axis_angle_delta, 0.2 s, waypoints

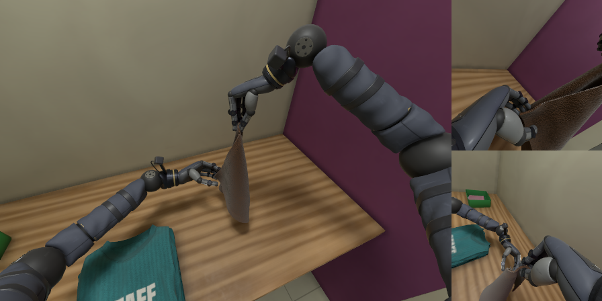R 530 -31 442, -21 14 -97, 54 84 0, 0, tips 14 38 125, 23 49 125, 3 49 126, -12 47 122, -28 49 110. L 543 31 214, -35 -92 -17, -93 36 -1, 34, tips 15 -22 124, 21 -71 126, 4 -72 126, -13 -72 121, -28 -74 109. Base. Head 0 41. Camera 134 0 703, 75 0 -66, 0 -100 0

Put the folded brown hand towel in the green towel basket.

right position: 0.1 0.0 0.0; rotation: 0.02 -0.13 -0.99 0.5; thumb: 0.2 2.0 -0.8; index: -0.3 -1.1 -0.4; middle: 0.1 -0.6 -0.3; ring: 0.0 0.0 0.0; little: 0.0 0.1 -0.1
left position: -0.1 -0.1 0.0; rotation: 0.01 1.00 -0.09 0.5; gripper: 3.4; thumb: 0.0 0.0 0.0; index: 0.0 0.0 0.0; middle: 0.0 0.0 0.0; ring: 0.0 0.0 0.0; little: 0.0 0.0 0.0
base: 0.0 0.0 0.0
head: 0.1 0.0
